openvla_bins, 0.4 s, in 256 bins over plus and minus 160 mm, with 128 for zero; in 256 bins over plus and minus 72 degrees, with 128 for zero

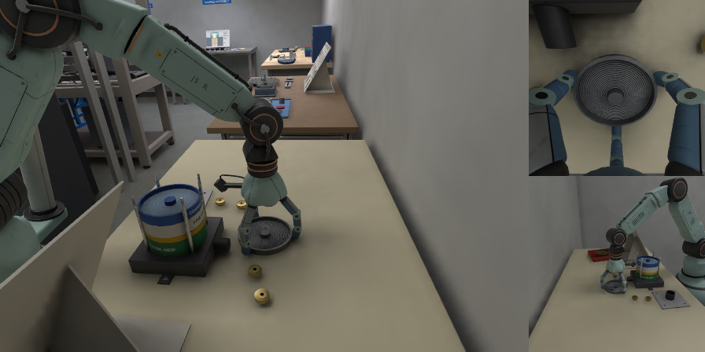R 3 122 657, 4 88 47, 61 -40 69, 114, tips 0 -68 148, 55 31 147, -55 32 147. Base. Camera 431, -5 -88 -47

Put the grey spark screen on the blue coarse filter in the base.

127 107 117 128 128 128 177 128 128 128 128 128 128 128 128 128 128 128 128
